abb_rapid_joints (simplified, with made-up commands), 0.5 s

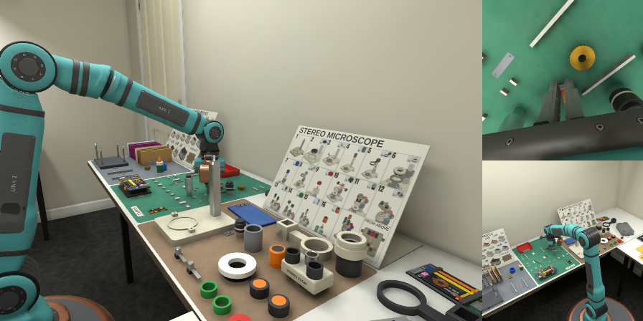R joints 43 8 109 0 63 121, 528 -433 792, 0 0 -100, 27 -96 0, 8. Base. Camera -507 -795 1182, 94 22 -24, 23 -97 0
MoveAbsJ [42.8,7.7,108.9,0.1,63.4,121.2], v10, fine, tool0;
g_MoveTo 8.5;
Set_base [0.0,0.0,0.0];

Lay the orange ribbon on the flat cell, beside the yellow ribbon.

MoveAbsJ [42.6,5.2,103.4,0.1,71.6,121.1], v150, fine, tool0;
g_MoveTo 6.1;
